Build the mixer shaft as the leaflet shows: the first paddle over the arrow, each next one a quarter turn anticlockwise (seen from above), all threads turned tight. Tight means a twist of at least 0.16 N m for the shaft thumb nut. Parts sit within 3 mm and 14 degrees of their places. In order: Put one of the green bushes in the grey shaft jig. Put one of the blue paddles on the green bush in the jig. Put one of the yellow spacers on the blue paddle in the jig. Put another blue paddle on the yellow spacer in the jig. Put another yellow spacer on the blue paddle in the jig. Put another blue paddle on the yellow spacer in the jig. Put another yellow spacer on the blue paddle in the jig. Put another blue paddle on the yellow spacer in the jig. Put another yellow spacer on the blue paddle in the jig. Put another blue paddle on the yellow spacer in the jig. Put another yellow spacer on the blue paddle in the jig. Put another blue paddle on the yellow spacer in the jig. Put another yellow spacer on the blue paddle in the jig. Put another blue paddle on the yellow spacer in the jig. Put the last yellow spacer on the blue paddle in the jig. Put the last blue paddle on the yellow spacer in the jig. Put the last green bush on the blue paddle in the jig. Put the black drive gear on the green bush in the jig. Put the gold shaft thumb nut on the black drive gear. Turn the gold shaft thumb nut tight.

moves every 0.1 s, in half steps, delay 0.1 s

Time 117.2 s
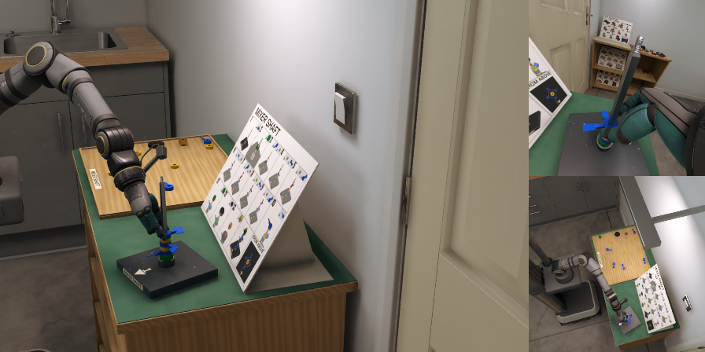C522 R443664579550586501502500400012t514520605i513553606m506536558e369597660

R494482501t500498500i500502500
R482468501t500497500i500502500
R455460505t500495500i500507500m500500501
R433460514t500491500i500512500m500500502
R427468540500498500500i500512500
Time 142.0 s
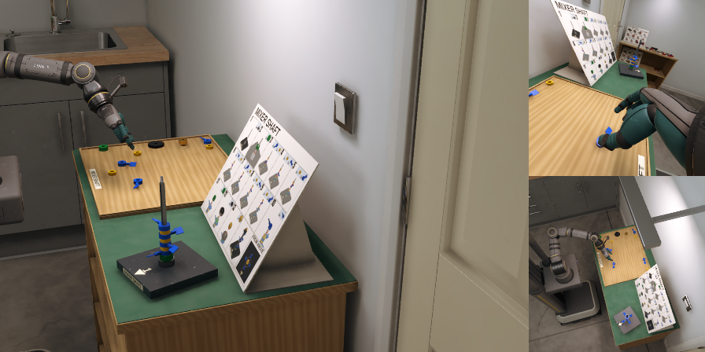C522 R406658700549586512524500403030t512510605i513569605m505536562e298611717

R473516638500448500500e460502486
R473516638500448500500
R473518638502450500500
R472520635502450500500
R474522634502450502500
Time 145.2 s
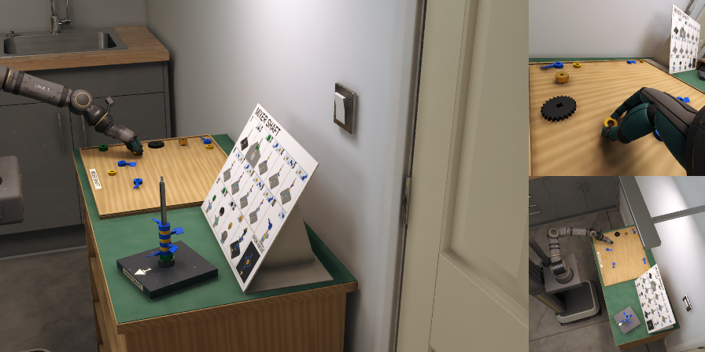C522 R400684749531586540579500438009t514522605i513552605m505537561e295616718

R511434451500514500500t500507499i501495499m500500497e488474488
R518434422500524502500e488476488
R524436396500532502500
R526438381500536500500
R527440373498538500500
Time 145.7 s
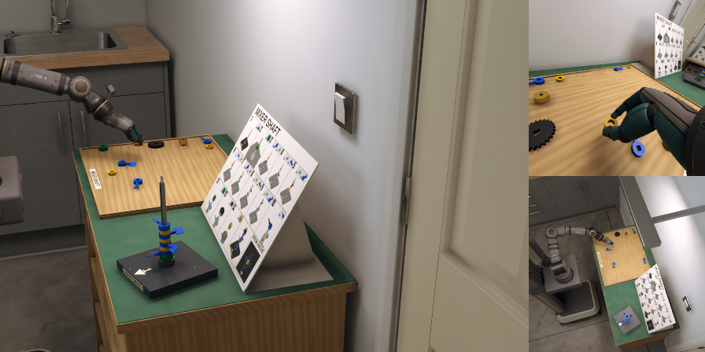C522 R402672739534587536572500431009t513523605i513553606m505537557e294611716

R528440369498540500500
R530440369500540500500
R530440369500540500500
R529440371500540500500t501507498i501493498
R530440369500540500500t501506498i500493498
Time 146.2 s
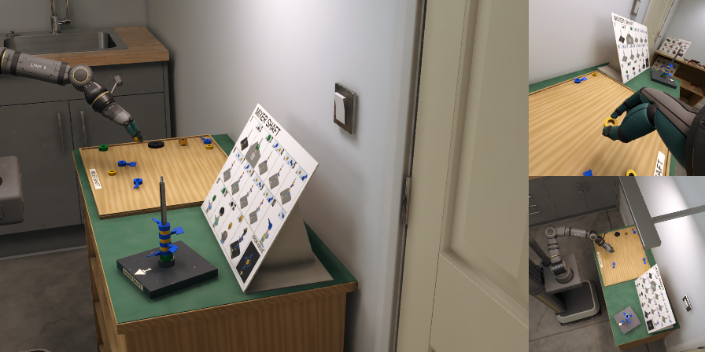C522 R408659713543587526551500414009t513524605i513553606m505537557e296606715

R530440369500540500500i500494498
R530440369498540500500
R529440371498540500500
R529442371498540500500
R530444369500538500500
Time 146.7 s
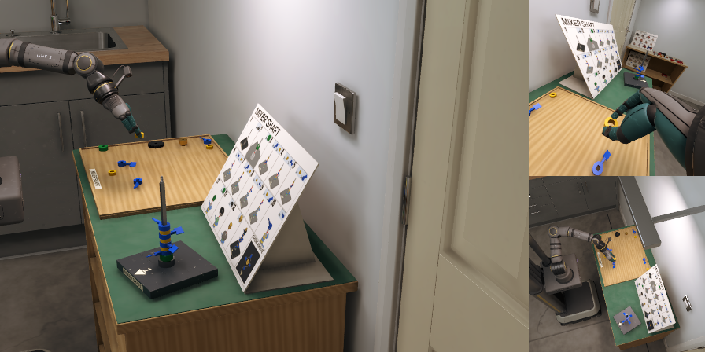C522 R414647687548587513526500403009t514523605i513552606m505537557e305603715

R530446367500536500500
R532450365500534500500
R532454365500532500500
R533458363498528500500
R533464361498526500500
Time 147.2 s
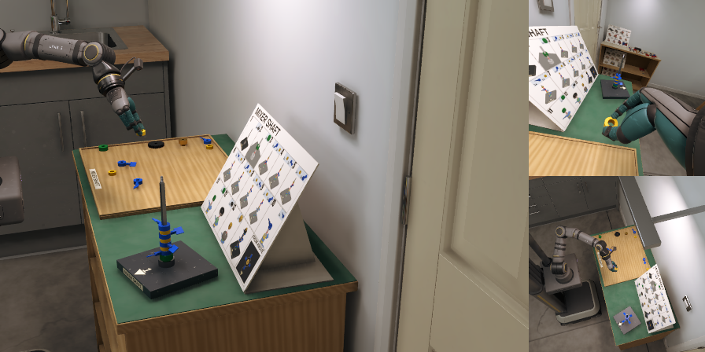C522 R420637660550587501501500400009t514523605i513552606m505537557e321599713

R531470359500524500500
R532474357500520500500
R532478357500518498500
R533482357498514498500
R533488357498512498500
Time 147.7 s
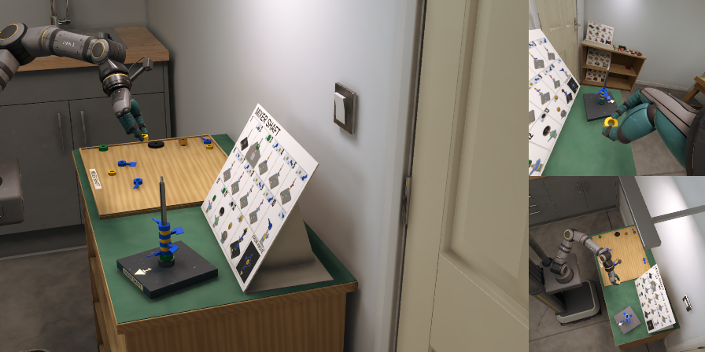C522 R426630632549587493485500401009t514523605i513552606m505537557e339594704

R533492357500510500500
R534494355500510500500
R534494355500508500500t500507499i501493499e579504405
R532496357500508498500i501492498m500500499
R530496369498506498500
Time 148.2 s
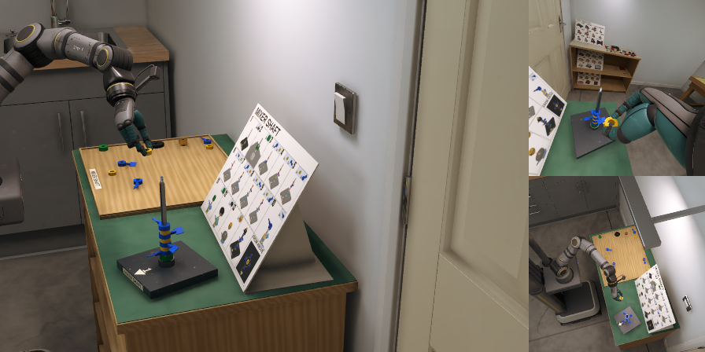C522 R433629603548587489477500403008t514523605i513553606m505537557e356592687

R525498388498506498500
R518498422t500508498
R511500455500502500500
hold
Rt500506499i501495499
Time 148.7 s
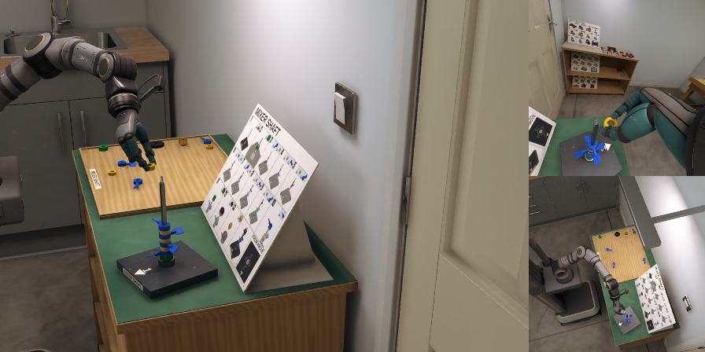C522 R437628582548587487473500404008t513523605i513552606m505537556e366594671

hold
Rm500500501
R504500501i501494498
R519502495
R536506491
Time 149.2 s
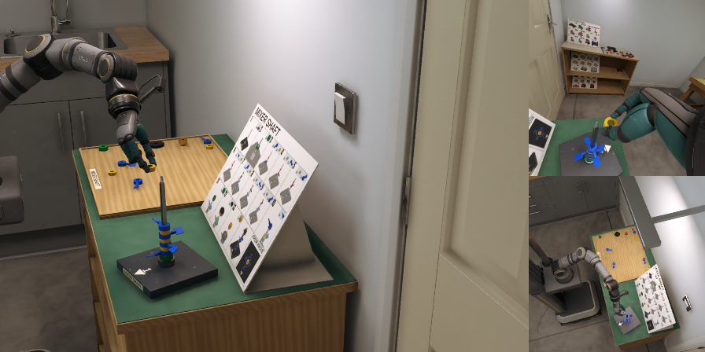C522 R438628581548587487473500404009t513523605i513552606m505537557e366595670

R538518490
R529528492
R517536496
R508542499
R502558498
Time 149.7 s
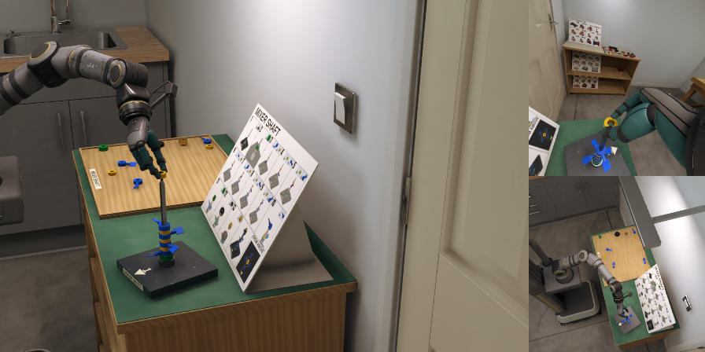C522 R443632580548587487473500404009t513523605i513552606m505537557e369599666

R500574500
R500594500
R502606500
R500598500
R500578500
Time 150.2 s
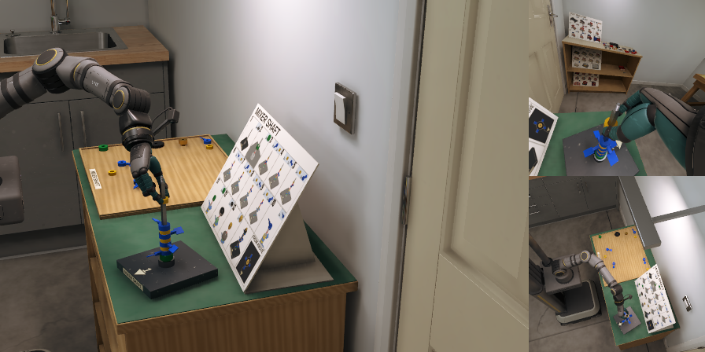C522 R444647579548587487473500404009t513523605i513552606m505537557e372603668

R500548500
hold
hold
hold
hold
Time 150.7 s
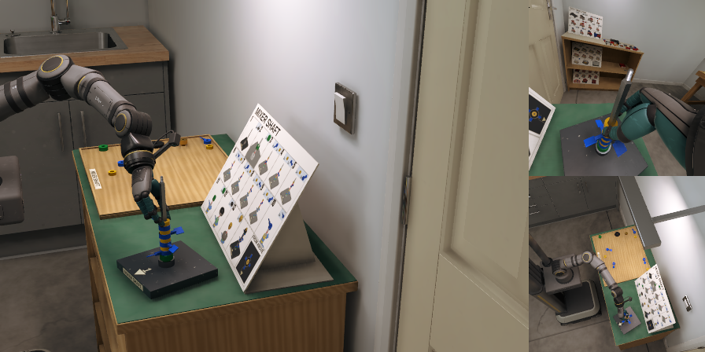C522 R444657579548587487473500404009t513523605i513552606m505537557e373607669

R500498500t500503499i500497499
Rt499500500i500499500
R500496500t500499500i500501500
R500494500t500498500i500502500
R494482501500498500500t500498500i500502500
R485470506500496500500t500497500i500503500
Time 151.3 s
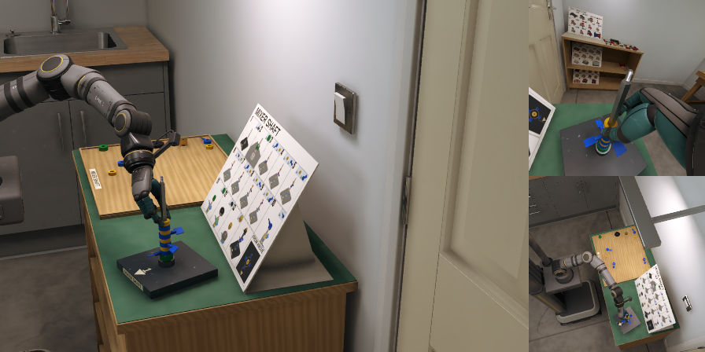C522 R444657579548587487473500404011t513521605i513554606m505537557e373607669

R461460516500488500500t500493500i500508500m500500502e470452526
R443458530500480500500t500489499i500513499
R441464554500474500500t500490499i500513499
R456472576500470500500m500500503
R485482601500470500500i500504500m500500503
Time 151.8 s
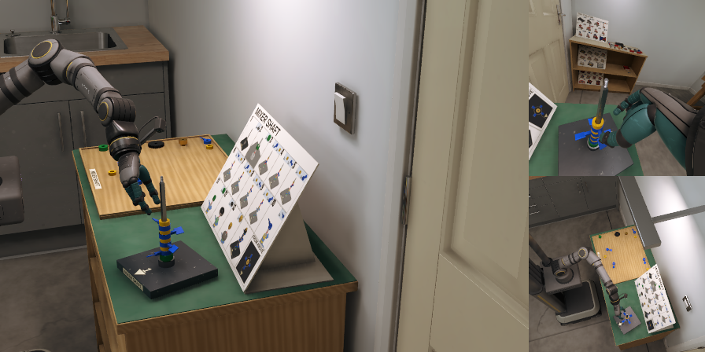C522 R436650584549586491482500402027t513512605i513566605m505537559e366597674

R511488619500468502500t500499500
R529492632500468502500
R536494637500466502500m500500501
R540494639502466500500
R540494639502466500500
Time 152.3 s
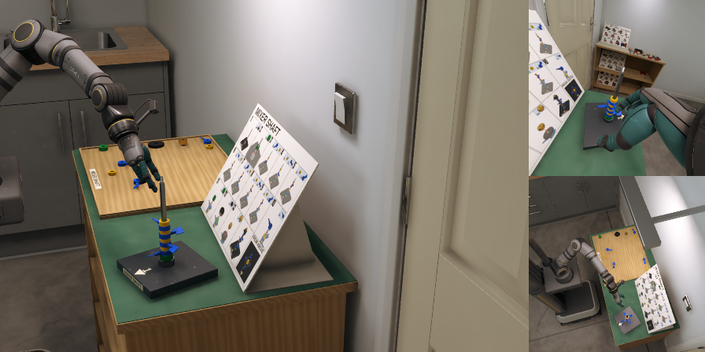C522 R437647607550587501504499400032t512509604i513570605m505537562e355588684

R540494639502468500500
R540496637500468500500
R540500637500466500500
R542506638500466500500
R542512638502466500500
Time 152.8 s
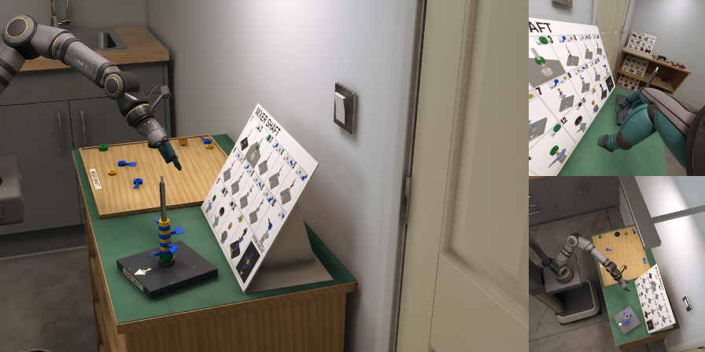C522 R445646636548587513527500404032t512509604i513570605m505537562e347587691

R540520637502466500500
R540526635502466500500
R540530635500466500500
R540534635500466498500
R539538633500466498500
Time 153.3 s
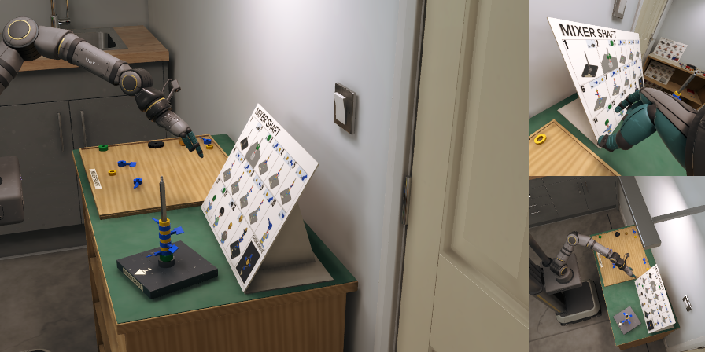C522 R453650664543587524549500413032t513509604i513570605m505537562e346589695

R539540633502466500500
R539540631502468500500
R541542632500468500500
R539544629500468500500
R540554621500468500500
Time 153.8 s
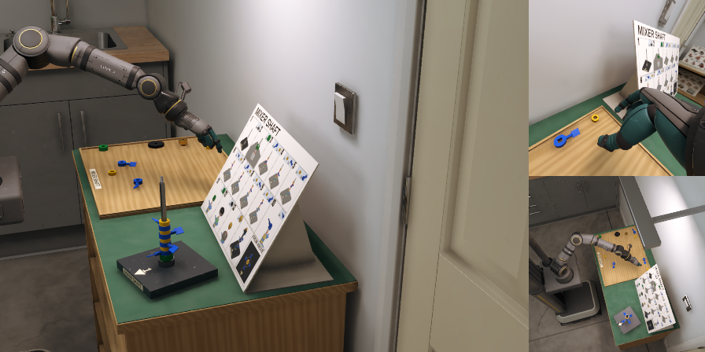C522 R461658691537587533567500426032t513509604i513570605m505537562e350596698

R539566605502472500500
R533572574502480498500
R526570542502486498500
R515548518
R509526505
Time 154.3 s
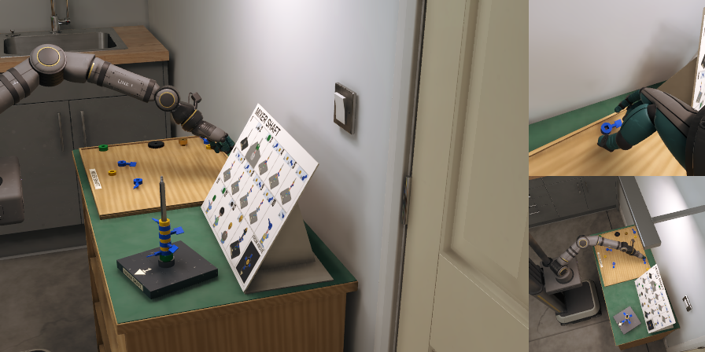C522 R468671711530587539579500439032t513509604i513570605m505537562e357608699

hold
hold
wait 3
R501498496
hold
hold
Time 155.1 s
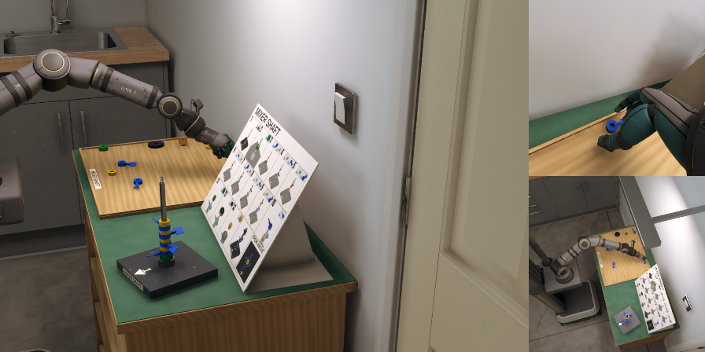C522 R469674712530587540580500440032t513509604i513570605m505537562e359610699

hold
hold
R509510491t500505500i500495500
R517522484
R523536479t500505500i500495500
R521544481t500504500i500495500
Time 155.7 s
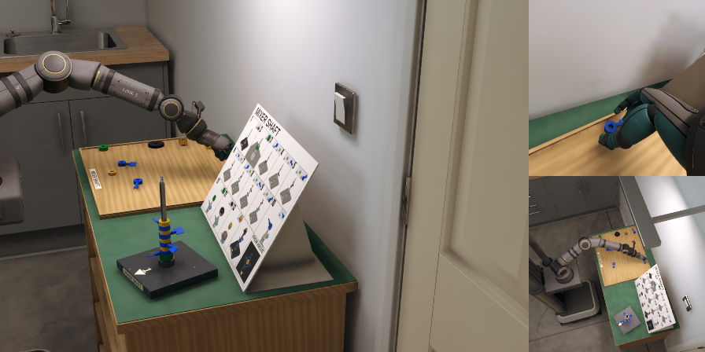C522 R471676710530587540580500440026t513512604i513566605m505537562e360611698

R514544488t500504500i500495500
R507540491t500504500i500496500
R503526496t500504500i500496500
Rt500504500i500496500
Rt500504500i500496500
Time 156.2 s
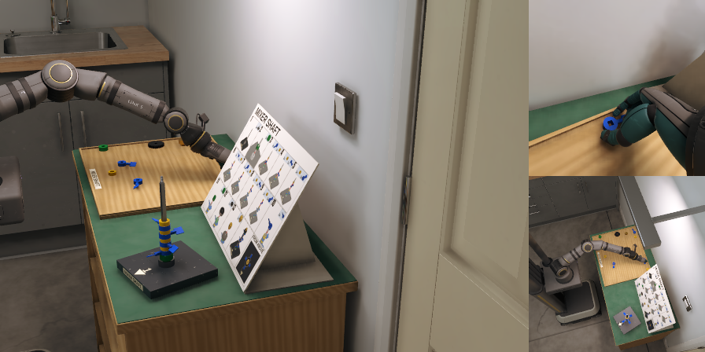C522 R473684708530587540580500440018t513517604i513560605m505537562e364616696

Rt500504500i500496500
Rt500505500i500496500
Rt499505500i499496500
R500500498t499506500i500496500
R500494498t499503499i500498499
R499474494t499506498i501495498m500500498
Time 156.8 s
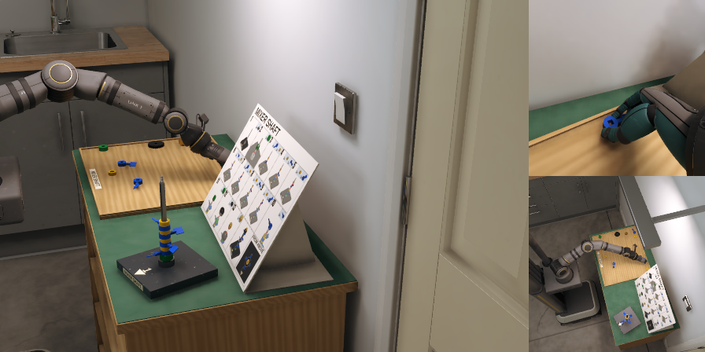C522 R473684708530586540580500440012t514521605i513555606m505537562e364616696

R498450488500504500500t500505499i501496499m500500497
R491428466500510500500i500495499
R483418441500518500500m500500497
R474414415500524500500e465438505
R469414398500528500500m500500498
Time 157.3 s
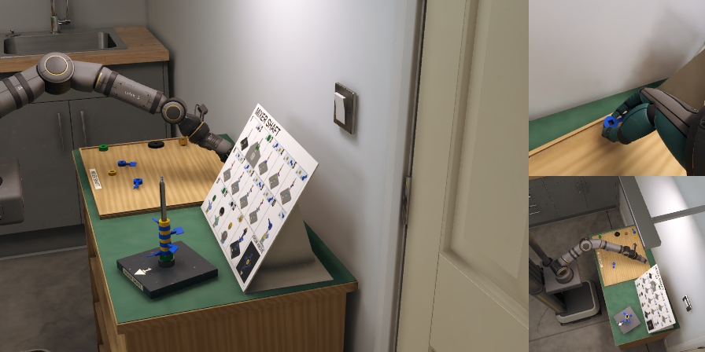C522 R472675704532587539577500437011t513522605i513554605m506537559e361610696

R466414390500530502500
R467414384500532502500
R467416382500534502500
R467416384500534500500t501506499i501495499
R465416384500534500500m500500499
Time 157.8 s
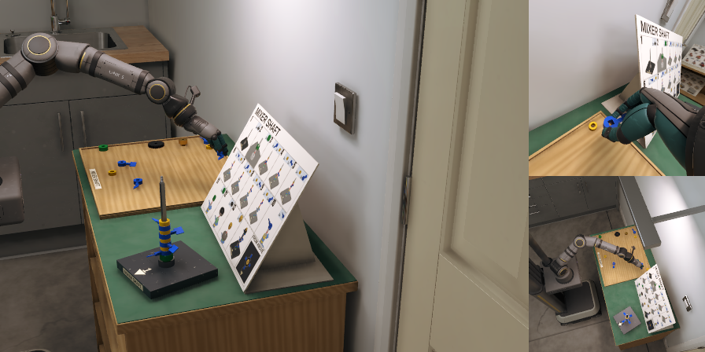C522 R466657682539587532563500422011t513522605i513554605m506537558e354598695

R467416386498532500500i501494499
R465420384500532500500
R465424382500532500500m500500499
R464430377500534500500i501495499
R464436373500534502500t500505499
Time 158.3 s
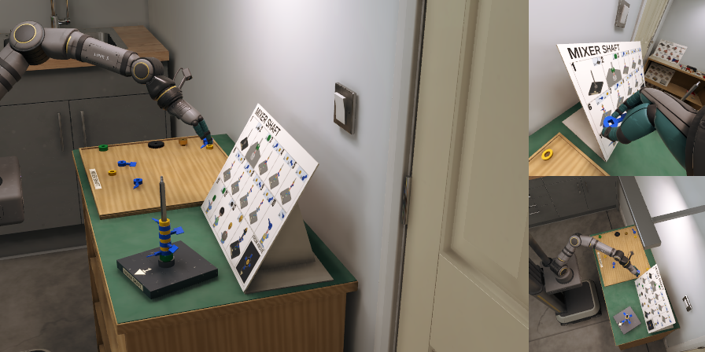C522 R459641659545586522544500410011t513522605i513554606m506537557e350591693

R465444371500536502500m500500501
R463452367498534502500
R462460365498534500500e520498477
R462470365498534500500
R462478363500534500500
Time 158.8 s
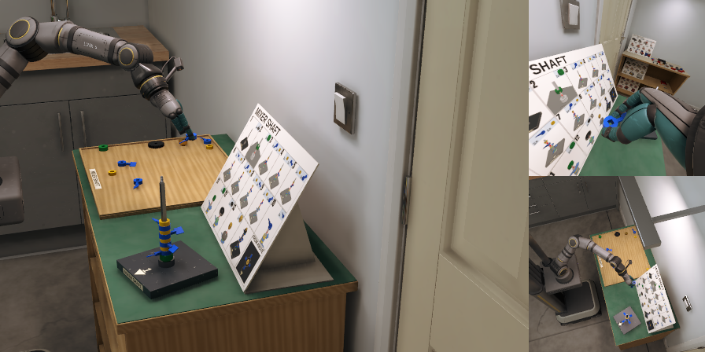C522 R452630633549587511521500402011t513522605i513554606m506537557e351588688

R462486363500534500500
R460492361500534500500
R460498361500534500500
R460502361500532500500
R462506365500532500500
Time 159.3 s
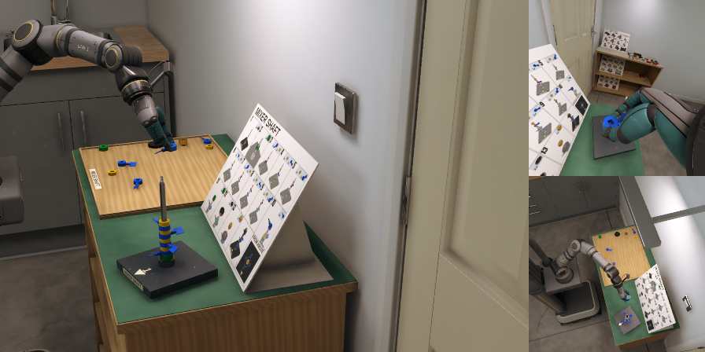C522 R444627605550587499498500400011t513522605i513554606m506537557e357589680

R467506384498528500500
R473504407498522500500
R483502441498514500500
hold
R498500490
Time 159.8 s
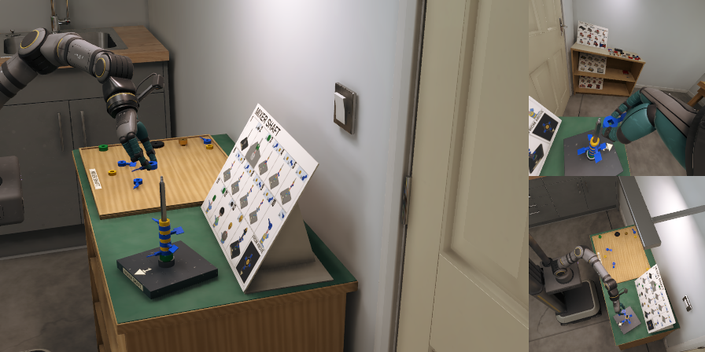C522 R437628582549587490480500402011t513522605i513554606m506537557e364592670

hold
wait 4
R502500502
hold
hold
Rt502505499i500495499
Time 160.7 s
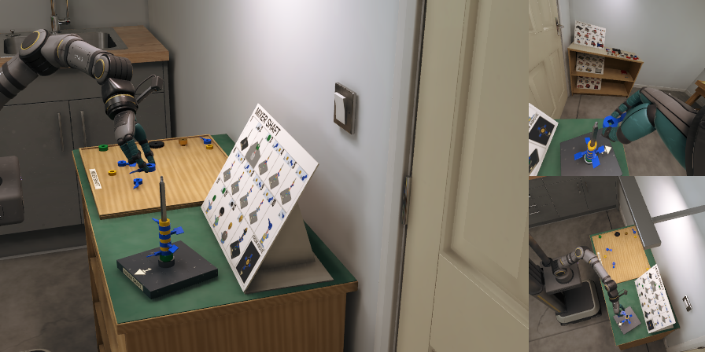C522 R437628581549587489479500402011t513522605i513554606m506537557e364592670

hold
hold
R514502498500508500500
R527504496500514500500
R535512493500518500500
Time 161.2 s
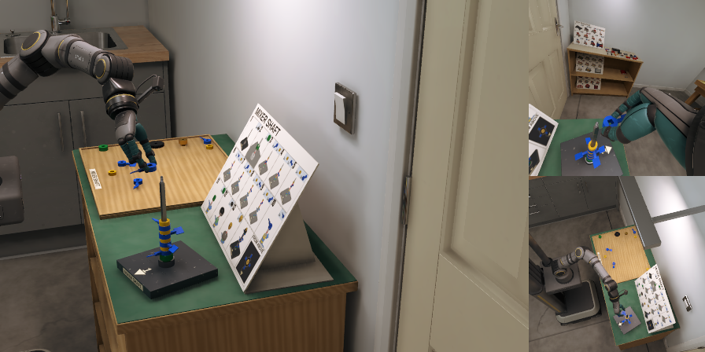C522 R438628581549587488477500403011t515522605i513554606m506537557e364592669

R533518495500518500500t499504499
R523530495
R512538498
R504550499
R502562500
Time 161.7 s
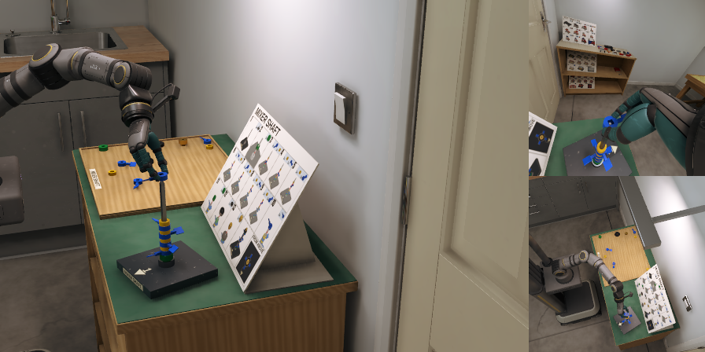C522 R443633580547587484468500405011t514522605i513554606m506537557e370600667

R500584502
R500602500
R500600500e516540515
R500582500
R500550502
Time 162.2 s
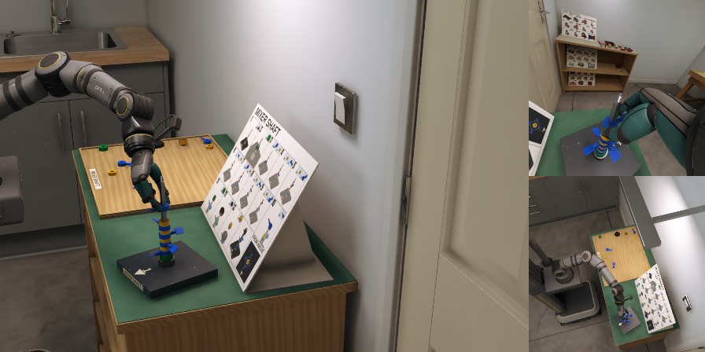C522 R443650580547587484468500405011t513522605i513554606m506537557e372605669

hold
R500508500
hold
hold
hold
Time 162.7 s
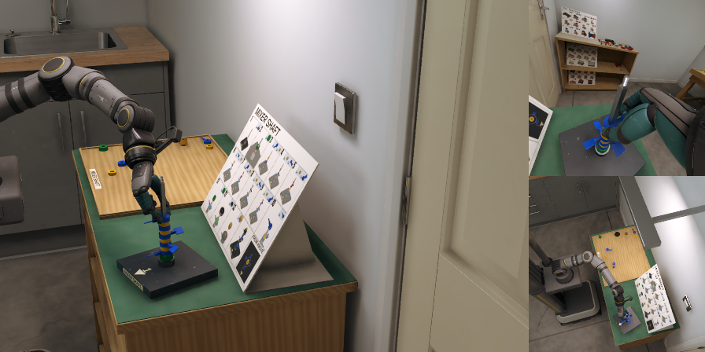C522 R443655580547587484468500405011t513522605i513554606m506537557e373608670

R500498500t500502499i500497499
Rt500501500i500500501
R500496500t500499500i500501500
R498494500t500498500i500502500
R493482503t500497500i500502499
R483470508t500497500i500503500
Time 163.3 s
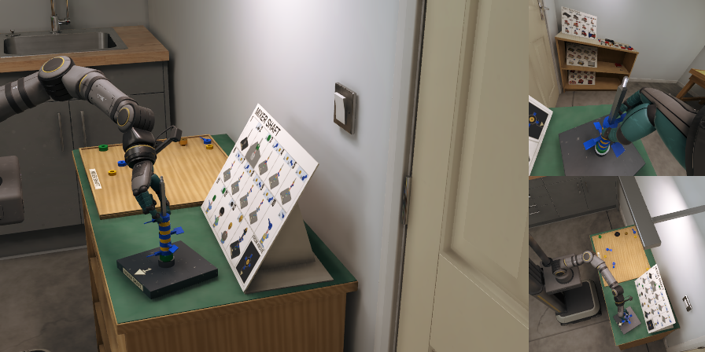C522 R443655580547587484468500405014t513520605i513556606m506537557e373608670

R456460522t500492500i500509500m500500502
R431462540t500490500i500512500m500499503
R417470568500498500500t500492500m500500504
R417482597t500496500
R428496619500496502500i500501500m500500502
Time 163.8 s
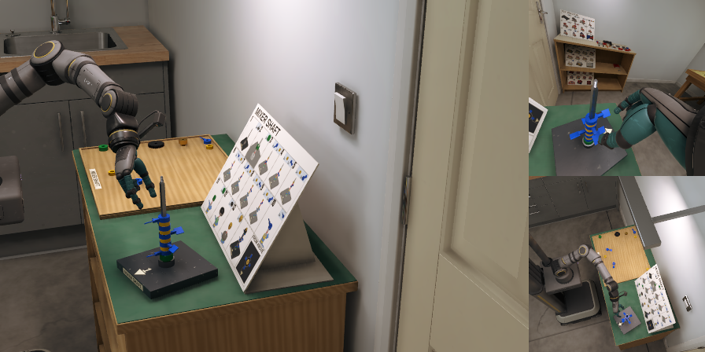C522 R433648587548586484469500405029t513510605i513568606m506536560e367600678

R440504633
R449510640502496502500
R452512643502496500500
R454512643502496500500
R454512643500496500500
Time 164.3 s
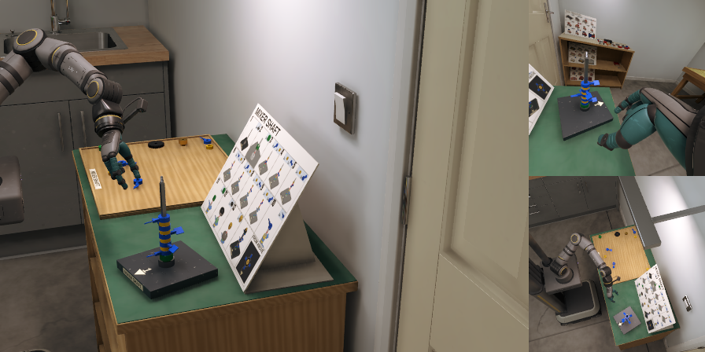C522 R421649614548586486472500404030t513510605i513569606m506536562e350597699

R455512641500496502500
R455512641500496502500
R455514641500494502500
R456516643500492500500e388546546
R456518643500490500500e387546536
